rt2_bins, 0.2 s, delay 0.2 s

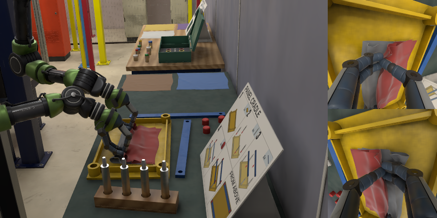R 437 -101 48, 37 -1 -93, -93 1 -37, 0, tips 0 -3 142, 12 7 144, -12 6 144. L 439 82 48, 37 0 -93, 93 -1 37, 0, tips 0 2 141, 12 -6 144, -12 -7 145. Base. Camera 633 -1183 668, -5 91 -40, 100 3 -4

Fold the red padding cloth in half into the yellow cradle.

0 128 128 128 128 128 128 222 128 116 132 128 137 130 128 138 130 128 128 128 128 128 128 222 128 140 131 128 118 131 128 118 130 128 128 128
